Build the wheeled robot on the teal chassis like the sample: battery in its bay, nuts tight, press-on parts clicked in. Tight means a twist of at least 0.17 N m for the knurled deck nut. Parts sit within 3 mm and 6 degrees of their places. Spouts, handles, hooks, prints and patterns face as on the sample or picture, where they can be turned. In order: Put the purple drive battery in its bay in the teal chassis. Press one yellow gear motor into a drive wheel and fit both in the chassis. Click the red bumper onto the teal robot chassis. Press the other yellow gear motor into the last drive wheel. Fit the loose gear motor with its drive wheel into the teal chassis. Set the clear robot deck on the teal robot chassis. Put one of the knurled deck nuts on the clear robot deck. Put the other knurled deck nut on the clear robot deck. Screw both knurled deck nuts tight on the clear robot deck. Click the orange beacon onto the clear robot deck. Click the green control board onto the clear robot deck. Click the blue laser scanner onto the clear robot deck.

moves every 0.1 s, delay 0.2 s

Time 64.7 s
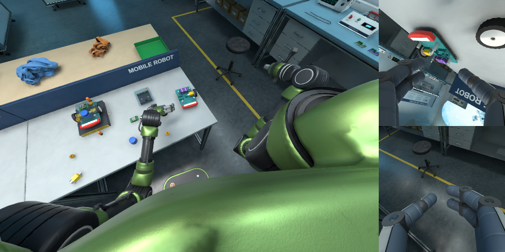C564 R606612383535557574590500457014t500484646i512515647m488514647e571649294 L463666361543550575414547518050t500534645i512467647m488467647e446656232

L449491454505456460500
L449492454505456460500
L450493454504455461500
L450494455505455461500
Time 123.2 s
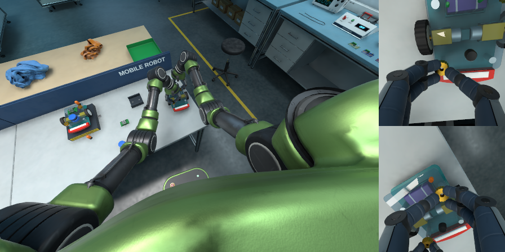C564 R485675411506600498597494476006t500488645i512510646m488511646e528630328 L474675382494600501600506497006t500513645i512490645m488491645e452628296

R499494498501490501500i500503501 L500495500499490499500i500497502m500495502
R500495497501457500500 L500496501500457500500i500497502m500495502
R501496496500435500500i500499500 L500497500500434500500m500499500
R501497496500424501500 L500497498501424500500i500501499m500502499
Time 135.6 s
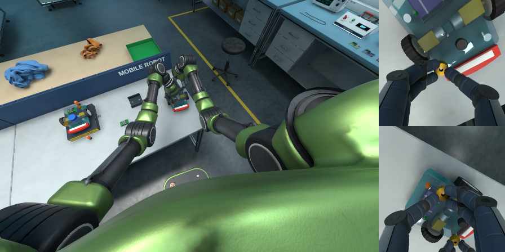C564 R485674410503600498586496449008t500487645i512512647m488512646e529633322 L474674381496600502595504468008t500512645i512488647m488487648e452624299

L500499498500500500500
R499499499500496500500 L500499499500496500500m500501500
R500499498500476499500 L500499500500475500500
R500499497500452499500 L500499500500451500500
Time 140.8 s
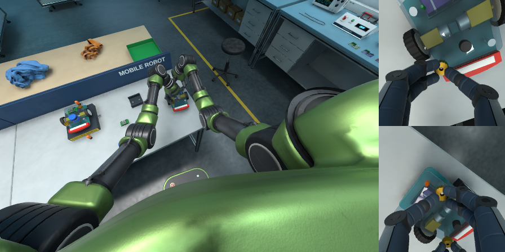C564 R485675411504600498589495454007t500487645i512510646m488512646e528633324 L474675381495600501596505474007t500513646i512488646m488489646e452624299

R501495497500435501500 L500496499500435499500m500499500
R501496496500424501500i500500499 L500497498501424499500t500500501m500501500
R500497497500420501500i500499499 L500498499501421499500t500500501
R500499498500423501500 L500499500501424499500
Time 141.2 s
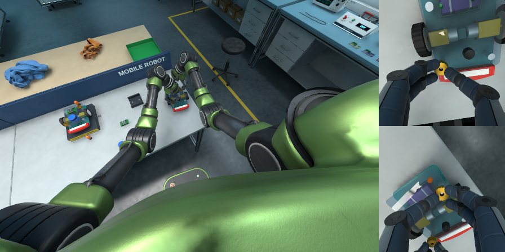C564 R485674410505600500600495508008t500487645i512513647m488512646e528627329 L473674381495600498596505529008t500513645i512488647m488487647e452631292

R500503498499444502500 L500503501501444499500
R499506497499472502500 L501507500501472499500
R499507498500511501500 L501508498501511499500
R498505499500544500500 L501506497500544500500
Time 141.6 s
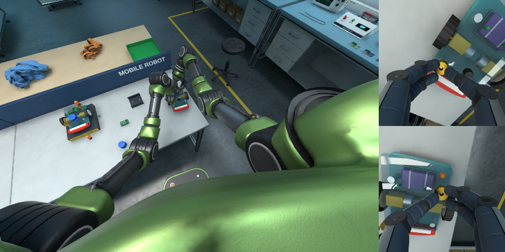C564 R486675410503600503573496568008t500487645i512512646m488512646e525616338 L474675382498600496557504582007t500513646i512488647m488488647e454637285

R498505499500567500500 L501506497500567500500
R498504499499577500500 L501505498500577499500
R498504500499581501500 L501505498499581499500m500498501
R498503500500578502500 L501504498499578498500
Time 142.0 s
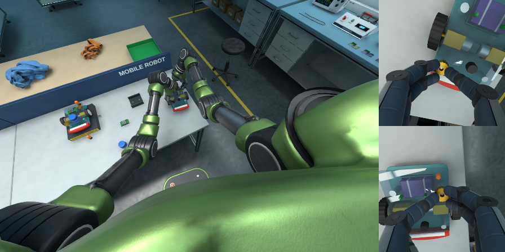C564 R485675411505600502598495519007t500487645i512511646m488512646e527626332 L473675382495600498592506540006t500513646i512489646m488490646e452633291

R498499500501558502500i500501501 L501500498499558498500m500497501
R498495500501534502500 L501496498499535497500
R498494500i500501502 L501495498m500497501
Ri500502502 Li500499501
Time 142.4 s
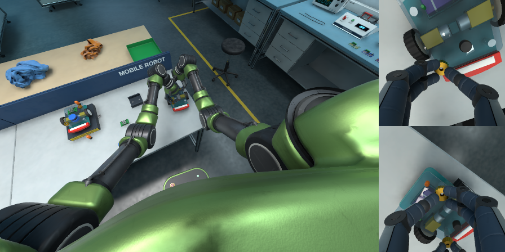C564 R485675411504600498588495453007t500487645i512511646m488512646e528633324 L474675381495600501596505473007t500512646i512489646m488489646e452624299

Ri500500501 Lm500501500
Ri500500499 Li500500499m500501500
Ri500499499
hold
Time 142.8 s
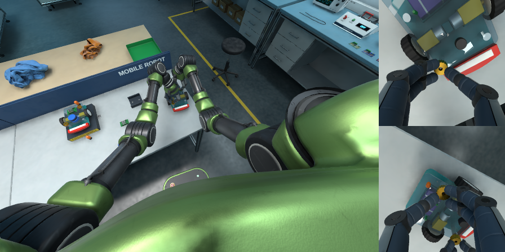C564 R485674410503600498586496449008t500487645i512512647m488512646e528633322 L474674381496600501595504468007t500513646i512488647m488488647e452623299

hold
hold
hold
R500499499
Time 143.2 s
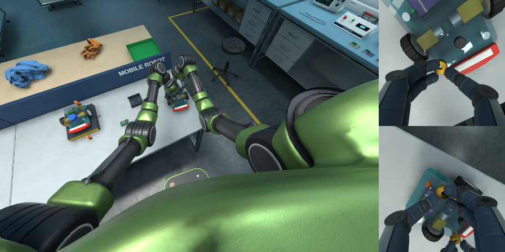C564 R485674410503600498586496449007t500487645i512512647m488512646e528633322 L474674381496600501595504468007t500513646i512488646m488488647e452623299

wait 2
R501499498500475500500 L499499500501475500500
R501499497500451500500 L499499501501450501500
R501499497500431500500 L499499501501430501500
R501499497500423500500 L500499500500423500500
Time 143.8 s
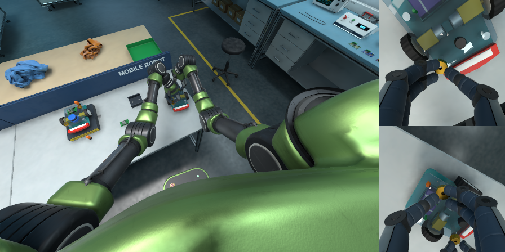C564 R485674410504600498591496459007t500487645i512512647m488512646e529632324 L474674381496600501598504479007t500513646i512488646m488488647e452626297

R501498497500420501500 L500499500501421499500
R501499497499423501500 L501499500501424499500
R500502497499444502500 L501503500502444499500
R499506497499471502500 L501507500502472499500
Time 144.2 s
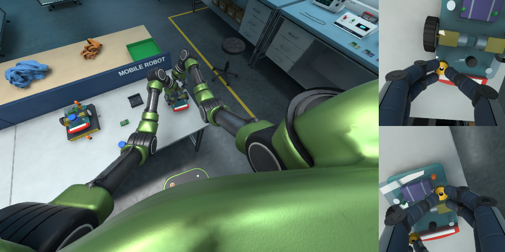C564 R486674410505600502592494540007t500487645i512512647m488512646e527621335 L473674381495600497581506558007t500513646i512488646m488488647e453635287

R499507498500511501500 L501508498501511499500
R498505499500544500500 L501505497500544500500
R498505500499567500500 L500505497500566500500
R498505500499577500500 L500505498500577499500i500500501
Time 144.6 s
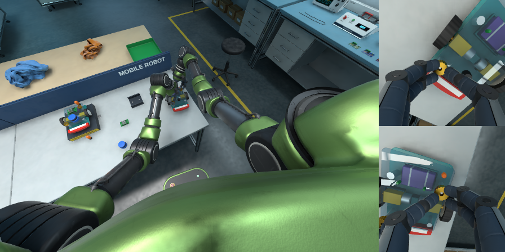C564 R485675410503600503578496562007t500487645i512511646m488512646e526619337 L474675382497600497563504577007t500513646i512488646m488489646e453636287

R498505500499581501500i500501501 L500504498500581499500
R498504500500578501500 L500503498500579498500m500497502
R498500500501558502500 L501499499499558498500m500496502
R498496500501530502500i500502501 L501495499499530498500i500498502
